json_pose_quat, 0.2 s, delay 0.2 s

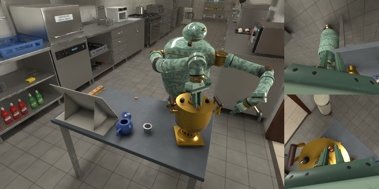R 686 -37 309, 22 13 -97, 54 -84 1, 19. L 433 299 87, -43 -27 -86, 54 -84 -1, 21. Base. Camera 1390 -265 788, -85 -6 -52, -7 100 0
{"right": {"position": [0.686, -0.037, 0.309], "rotation": [0.032, -0.950, -0.282, -0.127], "gripper": 0.019}, "left": {"position": [0.433, 0.299, 0.087], "rotation": [0.070, 0.926, 0.272, -0.252], "gripper": 0.021}, "base": [0.000, 0.000, 0.000]}

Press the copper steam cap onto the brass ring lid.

{"right": {"position": [0.679, -0.026, 0.305], "rotation": [0.037, -0.950, -0.282, -0.126], "gripper": 0.000}}
